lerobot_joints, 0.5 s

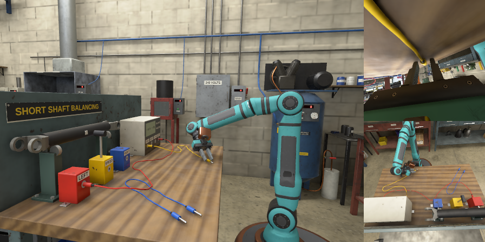R joints 14 -5 118 32 108 -142, 461 15 17, -46 64 -61, -81 -58 0, 29. Base. Camera 356 1171 351, 22 -97 -11, -98 -22 2
{"j1.pos": 14.3, "j2.pos": -4.6, "j3.pos": 118.5, "j4.pos": 32.3, "j5.pos": 107.8, "j6.pos": -141.9, "grip.pos": 26, "forward.pos": 0.0, "left.pos": 0.0, "turn_left.pos": 0.0}

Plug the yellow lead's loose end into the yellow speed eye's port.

{"j1.pos": 13.9, "j2.pos": -4.9, "j3.pos": 117.6, "j4.pos": 32.4, "j5.pos": 108.2, "j6.pos": -140.9, "grip.pos": 0, "forward.pos": 0.2, "left.pos": 0.0, "turn_left.pos": 0.0}
